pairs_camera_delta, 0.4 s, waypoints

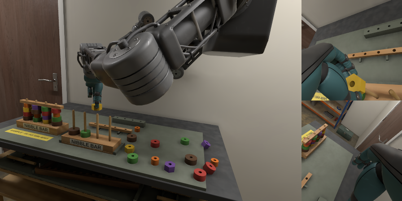R -142 -234 925, -7 97 23, -96 -13 24, 96, tips 15 -12 123, 21 106 124, 4 106 125, -13 107 122. L -226 16 719, -4 99 14, 29 15 -94, 31, tips 15 -23 124, 24 -69 126, 6 -70 125, -10 -42 56. Base. Camera 400, 7 -97 -23

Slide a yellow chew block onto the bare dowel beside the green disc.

R: position x=+0 y=+0 z=+0 | L: position x=-1 y=+72 z=+15 rotation rx=+0.1 ry=+0.0 rz=+0.1 grip=-14 thumb thumb_x=+2 thumb_y=-21 thumb_z=-6 index index_x=-1 index_y=+12 index_z=-3 middle middle_x=+0 middle_y=+10 middle_z=-3 ring ring_x=+0 ring_y=+0 ring_z=+0 | base forward=+0 left=+0 turn_left=+0.0
